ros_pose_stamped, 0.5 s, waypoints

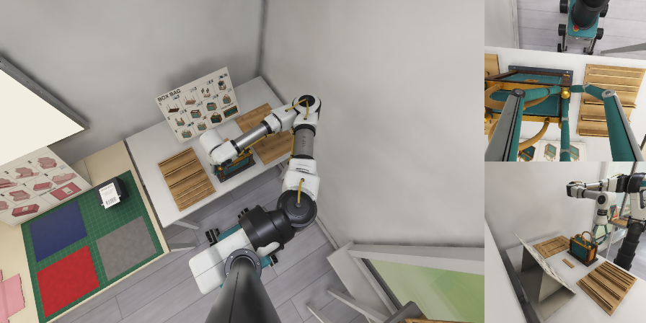R 383 -109 145, 0 0 -100, 42 91 0, 21, tips 0 -17 199, 15 9 200, -14 8 200. Base. Camera 30 -36 1127, 31 -18 -93, -50 -87 0
pose: {position: {x: 0.3833, y: -0.1087, z: 0.1450}, orientation: {x: -0.216, y: -0.976, z: -0.002, w: 0.001}}
gripper: {position: 0.0213}
thumb: {thumb_x: 0.0000, thumb_y: -0.0172, thumb_z: 0.1995}
index: {index_x: 0.0151, index_y: 0.0086, index_z: 0.1999}
middle: {middle_x: -0.0145, middle_y: 0.0082, middle_z: 0.1998}
base: {forward: 0.0000, left: 0.0000, turn_left: 0.000}

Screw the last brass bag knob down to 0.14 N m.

pose: {position: {x: 0.3830, y: -0.1080, z: 0.1456}, orientation: {x: -0.235, y: -0.972, z: -0.002, w: 0.002}}
gripper: {position: 0.0000}
thumb: {thumb_x: 0.0000, thumb_y: -0.0048, thumb_z: 0.1956}
index: {index_x: -0.0018, index_y: -0.0005, index_z: 0.1943}
middle: {middle_x: 0.0027, middle_y: -0.0017, middle_z: 0.1939}
base: {forward: -0.0001, left: 0.0000, turn_left: 0.000}
